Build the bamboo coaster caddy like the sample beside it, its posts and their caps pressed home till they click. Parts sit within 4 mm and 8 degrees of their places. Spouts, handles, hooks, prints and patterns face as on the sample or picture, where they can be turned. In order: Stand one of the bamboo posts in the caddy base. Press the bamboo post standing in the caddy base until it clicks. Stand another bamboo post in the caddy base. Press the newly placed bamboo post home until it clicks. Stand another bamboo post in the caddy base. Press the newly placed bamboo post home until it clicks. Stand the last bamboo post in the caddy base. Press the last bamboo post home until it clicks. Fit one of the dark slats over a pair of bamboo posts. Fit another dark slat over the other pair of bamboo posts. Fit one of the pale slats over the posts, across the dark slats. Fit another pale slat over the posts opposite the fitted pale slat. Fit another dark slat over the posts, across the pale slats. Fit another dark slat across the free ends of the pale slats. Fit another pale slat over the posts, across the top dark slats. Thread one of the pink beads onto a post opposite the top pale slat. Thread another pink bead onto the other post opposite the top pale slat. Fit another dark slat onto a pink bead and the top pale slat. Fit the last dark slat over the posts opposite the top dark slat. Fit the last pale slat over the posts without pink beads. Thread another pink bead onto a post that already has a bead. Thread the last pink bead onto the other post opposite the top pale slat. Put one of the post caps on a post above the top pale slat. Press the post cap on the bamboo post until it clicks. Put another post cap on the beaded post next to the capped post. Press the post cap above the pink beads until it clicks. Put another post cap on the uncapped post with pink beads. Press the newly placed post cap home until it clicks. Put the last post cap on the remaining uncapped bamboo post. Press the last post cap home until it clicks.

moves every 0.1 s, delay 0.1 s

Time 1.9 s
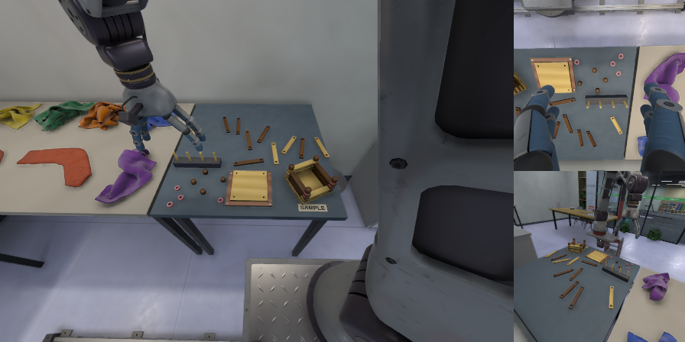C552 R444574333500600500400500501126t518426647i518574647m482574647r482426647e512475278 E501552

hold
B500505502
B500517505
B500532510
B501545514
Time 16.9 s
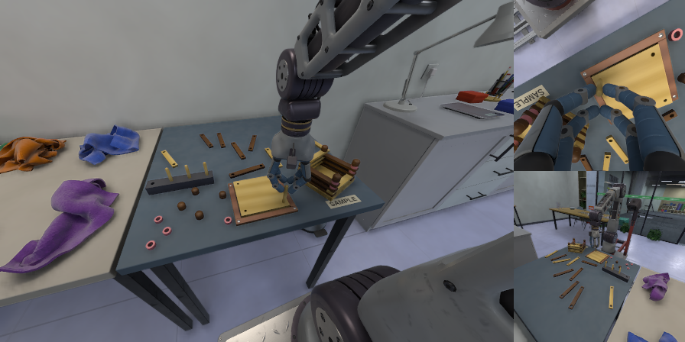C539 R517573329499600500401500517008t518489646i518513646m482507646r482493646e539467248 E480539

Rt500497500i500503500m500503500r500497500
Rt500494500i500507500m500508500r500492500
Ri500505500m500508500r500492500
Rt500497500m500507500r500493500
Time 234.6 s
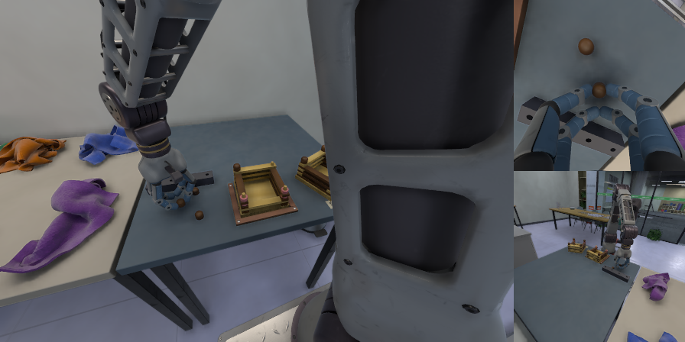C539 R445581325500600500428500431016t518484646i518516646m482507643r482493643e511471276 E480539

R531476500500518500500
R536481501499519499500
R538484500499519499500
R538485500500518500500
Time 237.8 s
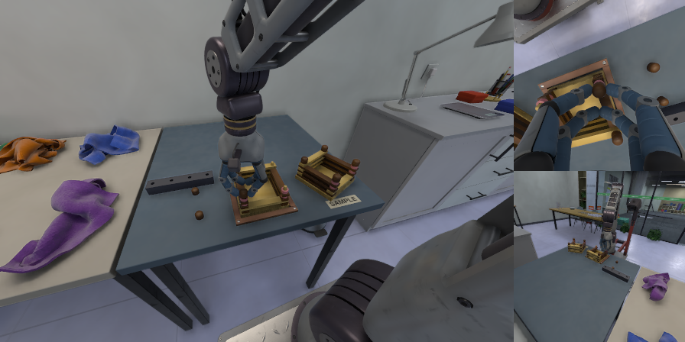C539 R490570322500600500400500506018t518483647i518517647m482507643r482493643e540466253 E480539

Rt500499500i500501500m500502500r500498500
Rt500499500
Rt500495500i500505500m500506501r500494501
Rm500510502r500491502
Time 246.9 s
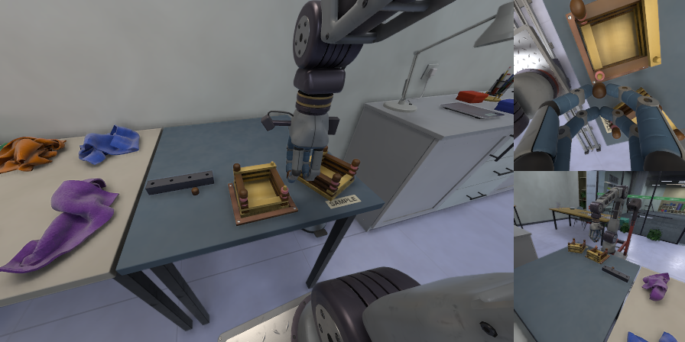C539 R522562324499600500505500600016t518485646i518516646m482507643r482493643e540468237 E480539

R501503501500501499500
R500500500
hold
hold
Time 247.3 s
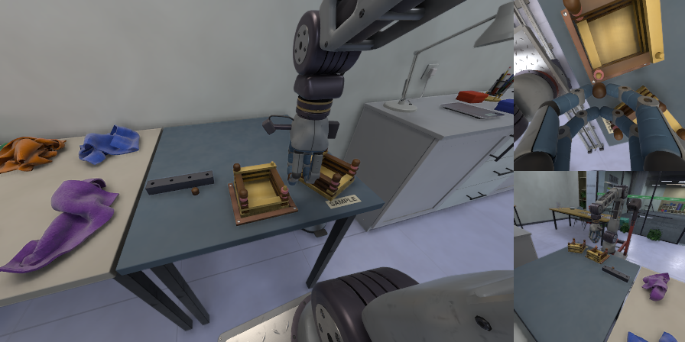C539 R523563324500600500506500600016t518484646i518516646m482507643r482493643e540468237 E480539

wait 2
R493507500
R488513500
R491513500
R497509499
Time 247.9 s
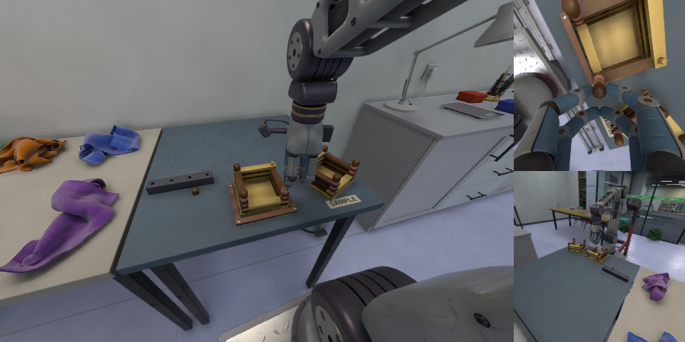C539 R519566324500600500506500600016t518484646i518516646m482507643r482493643e541468240 E480539

R499507500
R500506500
R500504500
hold
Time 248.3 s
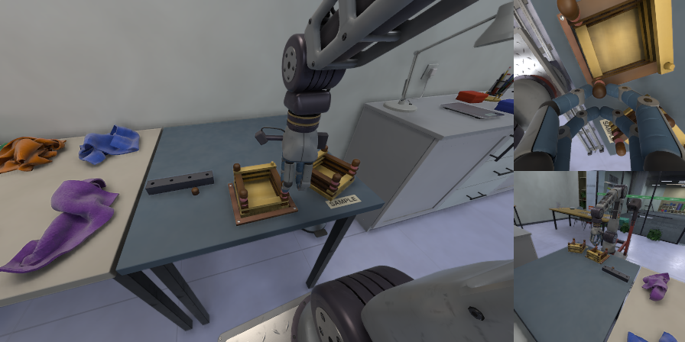C539 R519569324500600500506500600016t518485646i518516646m482507643r482493643e541468241 E480539

hold
hold
Rt500504499i500493498m500499500r500501500
Rt500499500i500499500m500499500r500501500
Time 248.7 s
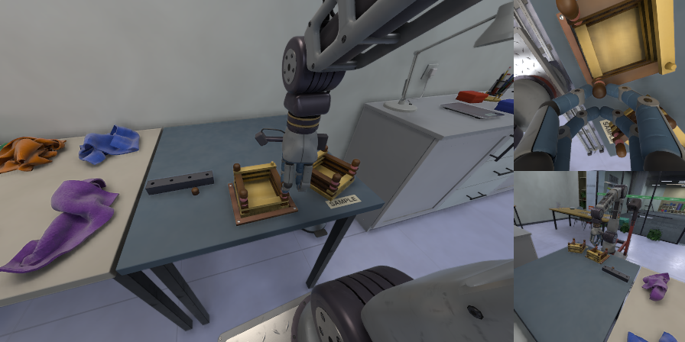C539 R519570324500600500506500600016t518484646i518516646m482507643r482493643e540468241 E480539

Ri500501500m500501500r500499500
hold
Rt500500499i500501500m500502500r500498500
Rt500499500i500501500m500502500r500498500
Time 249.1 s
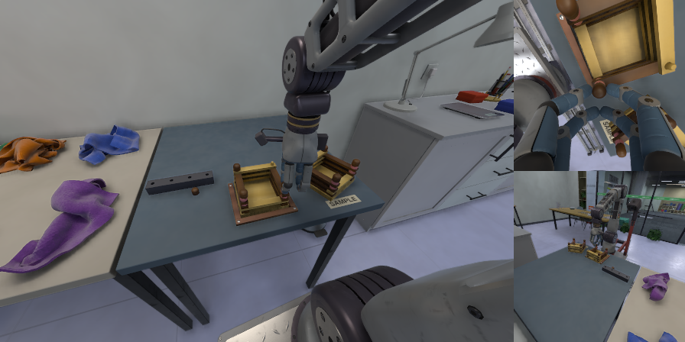C539 R519570324500600500506500600019t518483646i518518647m482508643r482492643e540468241 E480539

Rt500496500i500504500m500504500r500496500
hold
Rm500506501r500493501
Ri500501500m500508503r500492503
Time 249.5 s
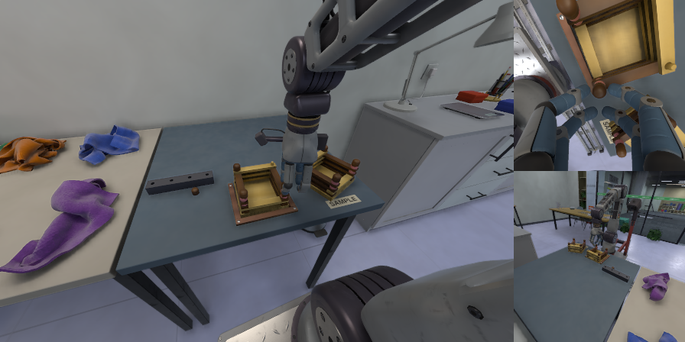C539 R519570324500600500506500600026t518479646i518521647m482511643r482489643e540468241 E480539

Rm500508503r500492503
Rm500506503r500494503
Rt500499500m500504501r500496501
Rr500497501
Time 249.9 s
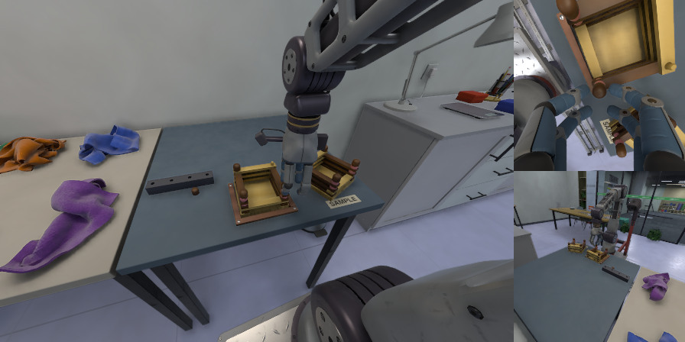C539 R519570324500600500506500600027t518479646i518522647m482520646r482480646e540468241 E480539

Rm500502500
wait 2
R501490500t500502500i500496500m500497500r500503500
R502482500t500504500i500495500m500496500r500505500
R501485500i500495500r500505500
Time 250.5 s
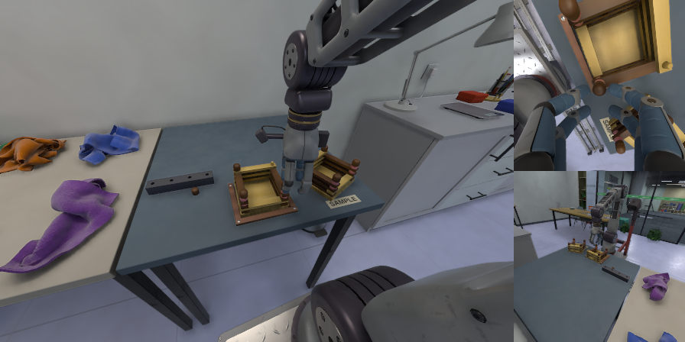C539 R519567324500600500506500600025t518479646i518520647m482521646r482479647e541468240 E480539

R500493501t500504500i500495500m500496500r500505500
Rt500504500i500495500m500496500r500505500
R500501500i500495500m500496501r500505500
R500502500t500504501i500495500m500496501r500505500
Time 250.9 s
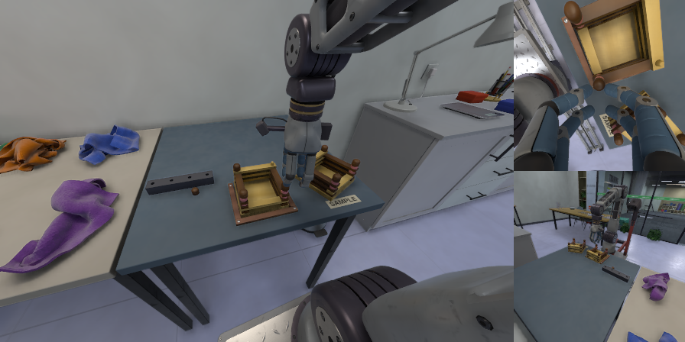C539 R519564324500600500506500600014t518484646i518514647m482516646r482485647e541468238 E480539

Rt500504500i500495500m500495500r500505500
R500501500t500504501i500495500m500494500r500505500
R500502500t500505500i500495500m500494500r500505500
Rt500505500i500495500m500494500r500505500
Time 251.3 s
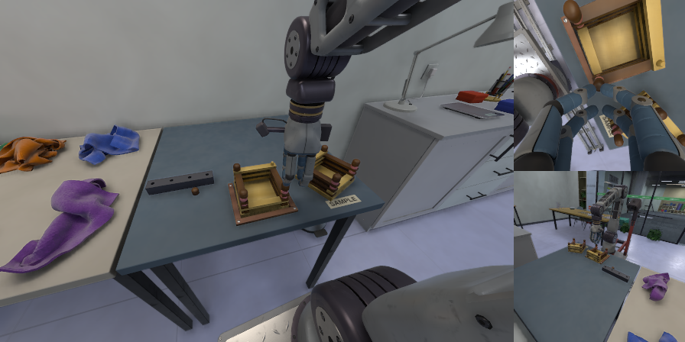C539 R519564324500600500506500600004t518489647i518509647m482511647r482491647e541468239 E480539

R500502500t500506500i500496500m500494500r500504500
R500504500t500504499i500495498m500494498r500505498
R500506500t500515492i500478488m500478488r500522488
R500508499t500520489i500472483m500472483r500529483
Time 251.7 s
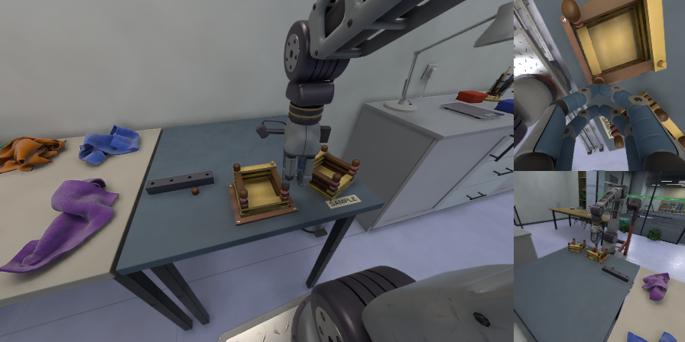C539 R519566324500600500506500600000t518493647i518506647m482506647r482494647e541468239 E480539

R500510499500500500500t500521489i500471483m500471483r500529483
R501513499t500530480i500458467m500458467r500542467
R501516499t500533476i500454461m500454461r500545461
hold
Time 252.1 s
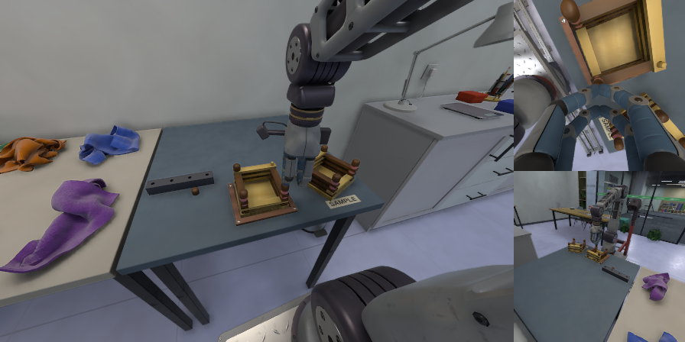C539 R519566324498600501506499600000t518496645i518504645m482505646r482496646e541468239 E480539

Ri500455463m500455461
hold
hold
R500501499t501527482i500460469m500460467r500540467
R498488499499501498500t500507494i500483489m500482487r500517487
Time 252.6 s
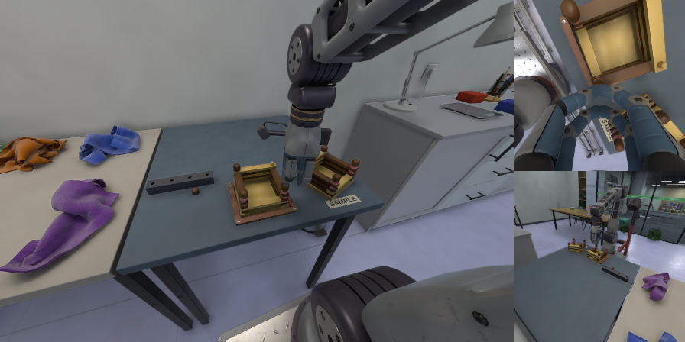C539 R526569331498600501506499600000t518496645i518504645m482505646r482496646e547471246 E480539

R488481501500506498500t500482501i500515500m500514499r500485499
R476483503500512499500t500474502i500527502m500526501r500473501
R465492505500516500500i500527503
R458500506500519500500
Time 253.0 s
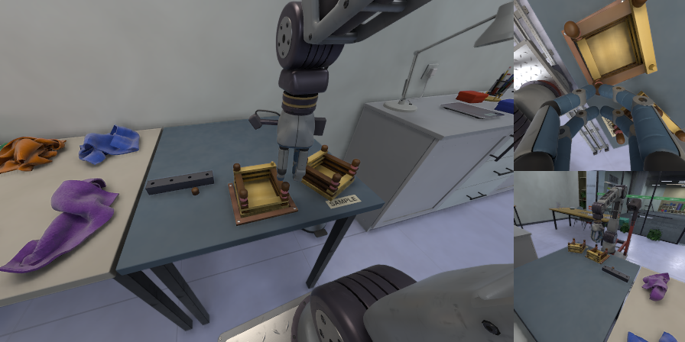C539 R514560324500600500515500599015t518482645i518513645m482513645r482487645e542468239 E480539

R455503506500519500500
R455503505500519500500i500503500
R455503505500519501500
R455503506500519501500
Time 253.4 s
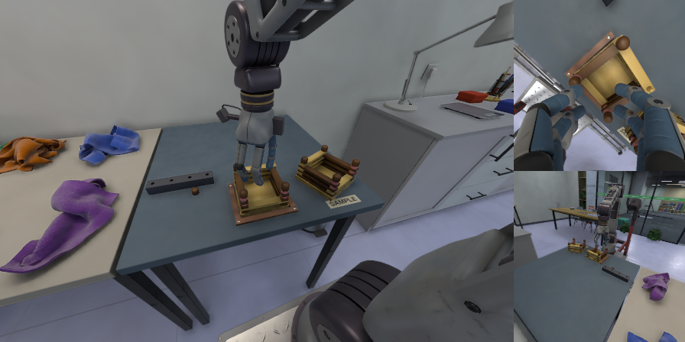C539 R495561327501600500542500591046t518469647i518531647m482531647r482469647e541467250 E480539

R455503506500519501500
R455503506500519501500
R455503505500519501500
R456504505500519501500
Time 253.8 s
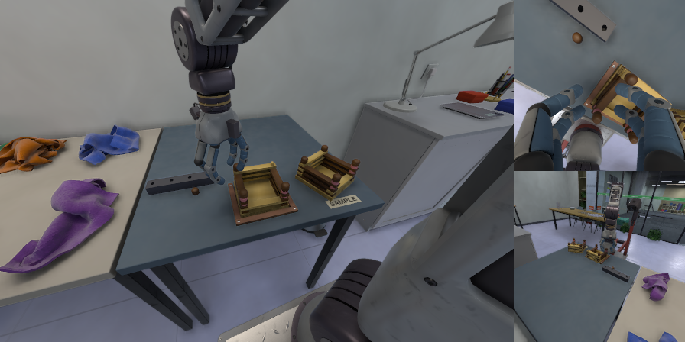C539 R476562329500600500566500575046t518469647i518531647m482531647r482469647e533466262 E480539

R457508506500519500500
R460515505500518500500
R473527503500515501500
R487535501500511501500
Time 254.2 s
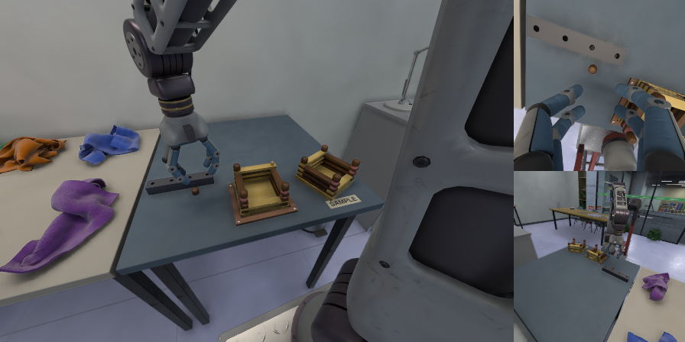C539 R455567331501600499586500552046t518469647i518531647m482531647r482469647e518469274 E480539

R496532501500506501500
R499522500
R500511500
hold
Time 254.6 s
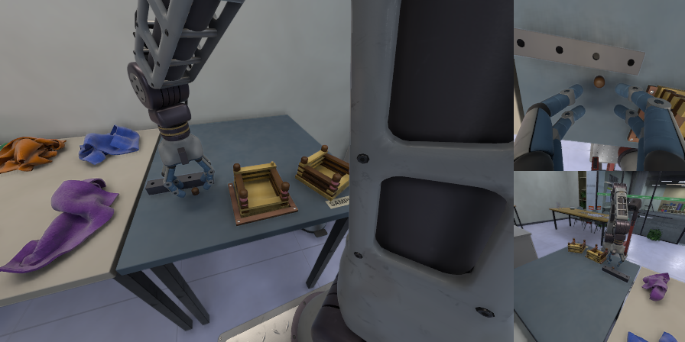C539 R453579332500600499589500545046t518469647i518531647m482531647r482469647e515470277 E480539

hold
hold
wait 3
R501508500t500504500i500496500m500496500r500504500
R501515500t500508500i500493500m500492500r500507500
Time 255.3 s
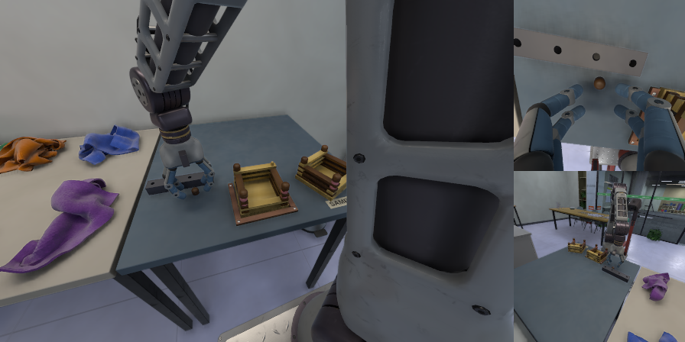C539 R453579332500600499589501545046t518469647i518531647m482531647r482469647e515470277 E480539

R501516500t500511500i500490500m500489500r500510500
R500512500t500511500i500488500m500488500r500511500
R500508500t500506500i500489500m500494500r500511500
R500505500t500506500i500494500m500494500r500505500
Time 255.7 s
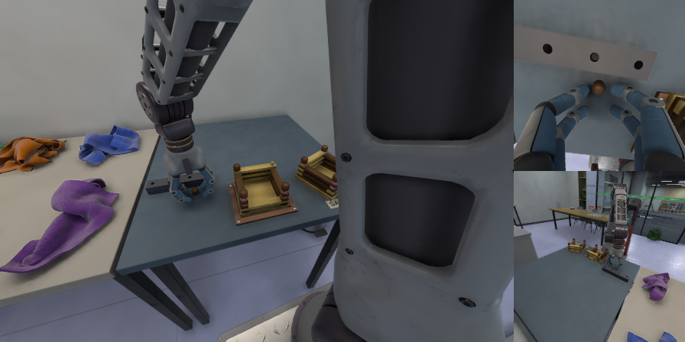C539 R453585332500600499589500545027t518480647i518522647m482521647r482478647e512471279 E480539

Rt500502499i500498499m500498499
Rt500505498i500495498m500493498r500504498
Rt500508497i500489496m500489496r500510496
Rt500509497i500486495m500487495r500512495
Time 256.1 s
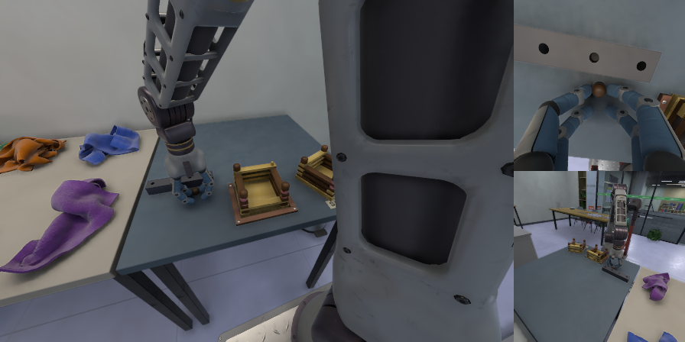C539 R453587332500600499589501545018t518483647i518517647m482516646r482484646e512471280 E480539

Rm500491496
Rt500510497i500486495m500494498r500505498
R500499500m500496499
R500493500
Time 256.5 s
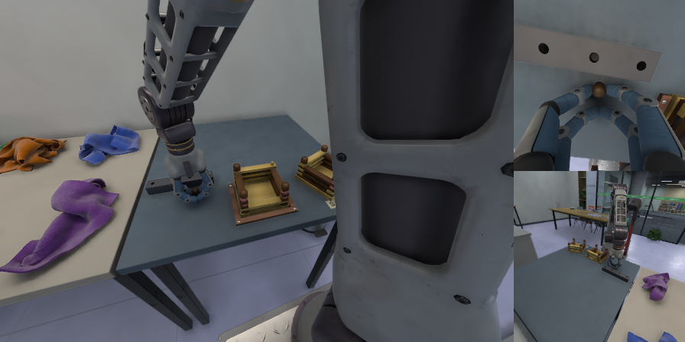C539 R453587332500600499589501545016t518484646i518516646m482506643r482493643e512471280 E480539

R500484500
R500471500
R501460500
R511457502
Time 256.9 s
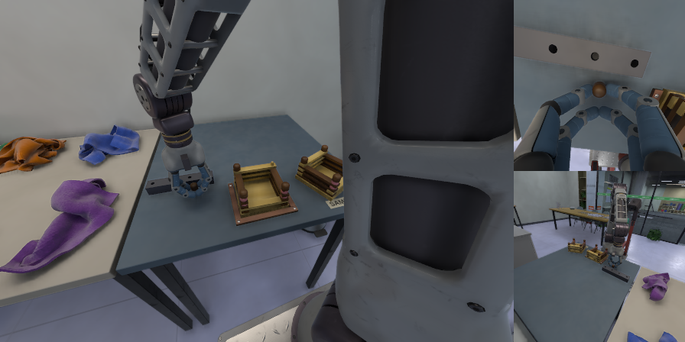C539 R453580332500600499589501545016t518485647i518516646m482506643r482493643e515470277 E480539

R524462505
R537474507
R546487509
R550494510
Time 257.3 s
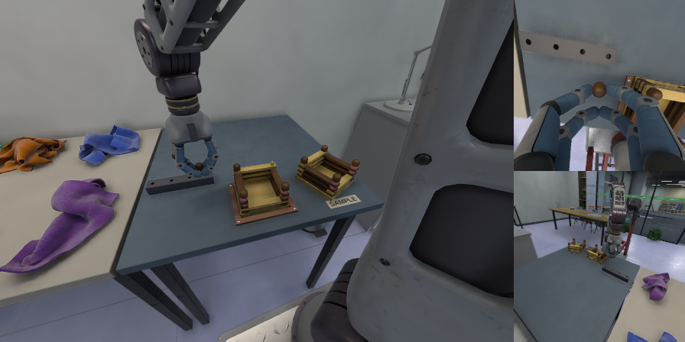C539 R463564334499600500589501545016t518485647i518516646m482506643r482493643e525468270 E480539

R551495510
R551496509
R550496509
R550496510
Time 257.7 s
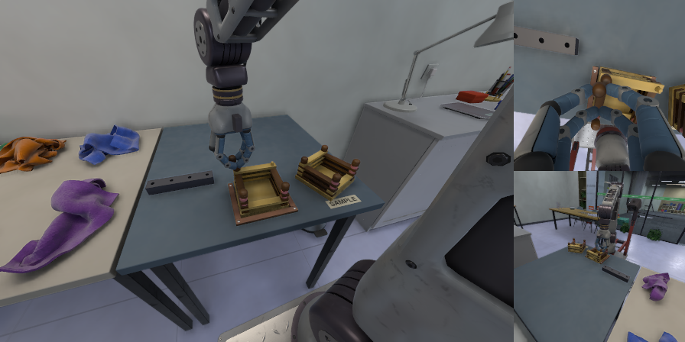C539 R485561338499600499589501545016t518485647i518516646m482506643r482493643e533466263 E480539

R550496510
R545498509
R538501507
R523506504
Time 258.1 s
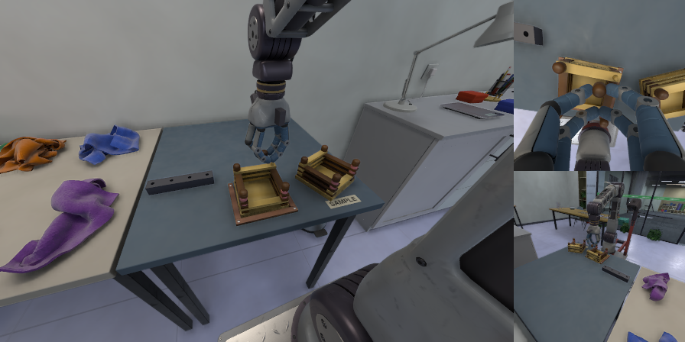C539 R508560343499600499589501545016t518485647i518516646m482506643r482493643e536466258 E480539

R509510502
R502508501
hold
hold
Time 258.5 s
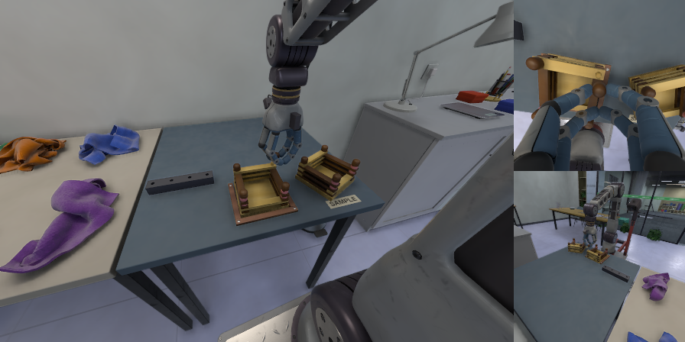C539 R513563343499600500589501545016t518485647i518516646m482506643r482493643e536466259 E480539

hold
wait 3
R496507505
R493513510
R494513508
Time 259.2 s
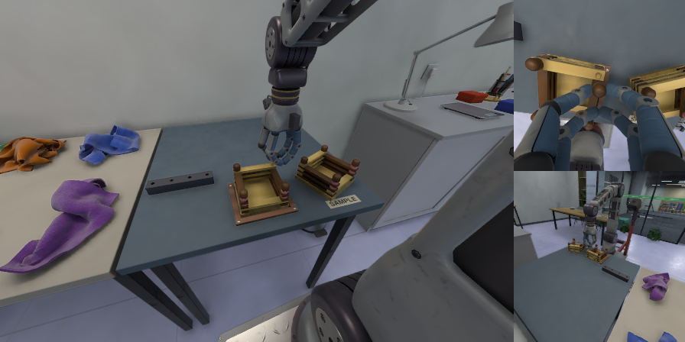C539 R512564344500600500589501545016t518485647i518516646m482506643r482493643e536466260 E480539

R498508502
R500507500
R500507500
hold
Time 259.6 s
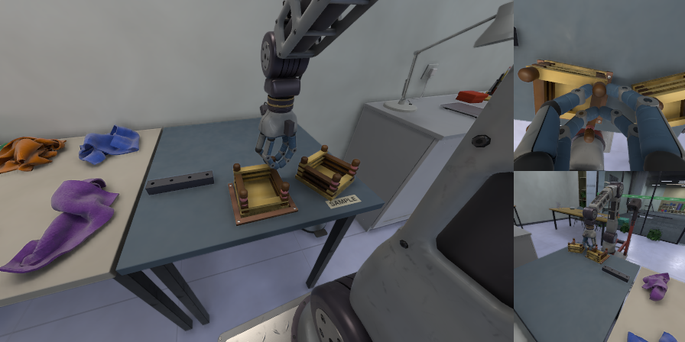C539 R510569346500600500589501545016t518485647i518516646m482506643r482493643e534466264 E480539

hold
hold
Rt500505498i500493498m500498499r500502499
Rt500499500i500499500m500499500r500501500
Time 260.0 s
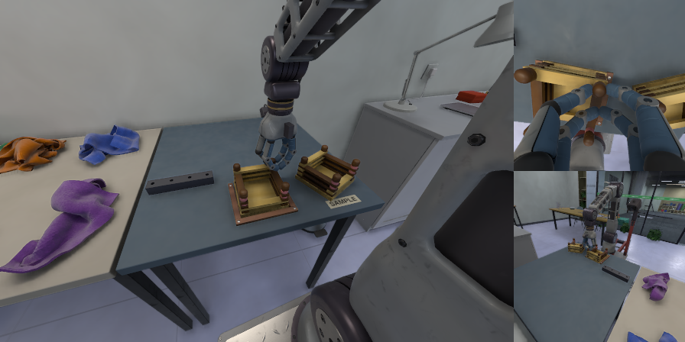C539 R510570346500600500589501545016t518485647i518516646m482506643r482493643e534466264 E480539

Ri500501500m500501500r500499500
Rt500499500r500499500
Ri500501500m500502500r500499500
Rt500499500r500498500
